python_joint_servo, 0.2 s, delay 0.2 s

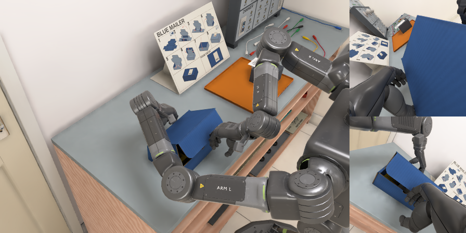R joints 109 -2 -102 120 62 -95 124, 347 82 108, 7 0 -100, 100 -2 7, 35, tips 15 21 124, 21 72 125, 4 71 125, -12 72 121, -27 75 109. L joints 72 21 -51 62 87 -83 -55, 583 91 66, 0 0 -100, -6 100 0, 60, tips 14 -9 124, 20 -84 125, 4 -84 125, -13 -85 122, -28 -87 109. Torso joints 250. Base. Camera 28 738 952, 45 -56 -69, -78 -63 0
right.servo_j([1.906, -0.030, -1.780, 2.093, 1.088, -1.653, 2.168])
right.gripper.move(0.035)
right.move_thumb(0.015, 0.021, 0.124)
right.move_index(0.021, 0.072, 0.125)
right.move_middle(0.004, 0.071, 0.125)
right.move_ring(-0.012, 0.072, 0.121)
right.move_little(-0.027, 0.075, 0.109)
left.servo_j([1.253, 0.368, -0.898, 1.086, 1.521, -1.449, -0.960])
left.gripper.move(0.060)
left.move_thumb(0.014, -0.009, 0.124)
left.move_index(0.020, -0.084, 0.125)
left.move_middle(0.004, -0.084, 0.125)
left.move_ring(-0.013, -0.085, 0.122)
left.move_little(-0.028, -0.087, 0.109)
torso.move(0.250)
base.move(0.000, 0.000, 0.000)

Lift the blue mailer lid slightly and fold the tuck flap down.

right.servo_j([1.822, 0.046, -1.742, 1.974, 1.162, -1.562, 1.979])
right.gripper.move(0.038)
right.move_middle(0.004, 0.077, 0.126)
right.move_ring(-0.012, 0.072, 0.122)
left.servo_j([1.250, 0.371, -0.898, 1.093, 1.522, -1.449, -0.959])
left.gripper.move(0.059)
left.move_thumb(0.017, -0.009, 0.124)
left.move_index(0.022, -0.083, 0.126)
left.move_little(-0.027, -0.086, 0.109)
